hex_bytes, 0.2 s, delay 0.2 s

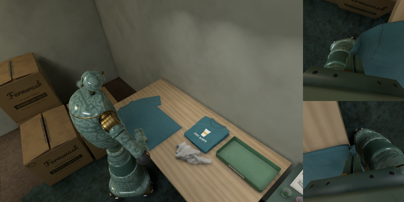R -278 1376 914, -1 100 0, -82 -1 -58, 4. L -653 1336 1249, -1 100 0, 82 1 58, 4. Base. Camera 1428, -10 67 74, 99 14 0

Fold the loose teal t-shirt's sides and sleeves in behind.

7FE7A87B17C0801801F3380A9106F58407FD7FFF35800800800
